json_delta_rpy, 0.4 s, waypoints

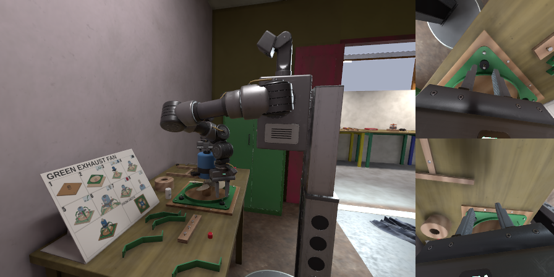R 494 -228 138, -5 11 -99, -91 -42 0, 46. L 289 97 69, 0 -1 -100, 81 59 0, 35. Base. Camera 50 949 459, 34 -93 -14, -94 -34 0

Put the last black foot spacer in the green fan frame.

{"right": {"position": {"x": 22.6, "y": -47.7, "z": -9.3}, "rotation": {"roll": 4.6, "pitch": 2.1, "yaw": -25.4}}, "left": {"position": {"x": 52.7, "y": 102.6, "z": 19.3}, "rotation": {"roll": 0.3, "pitch": 0.3, "yaw": 16.6}, "grip": 0.14}, "base": {"forward": 0.1, "left": 0.0, "turn_left": 0.0}}
